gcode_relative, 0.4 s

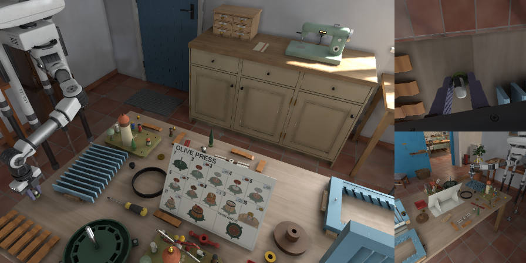R 597 -499 36, -1 -1 -100, -14 99 -1, 25. Base. Camera 1515 -783 972, -34 69 -64, 89 46 2

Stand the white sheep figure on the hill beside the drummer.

G91 G1 X47.2 Y27.6 Z82.4 A0.3 B-0.1 C11.6 S20.1
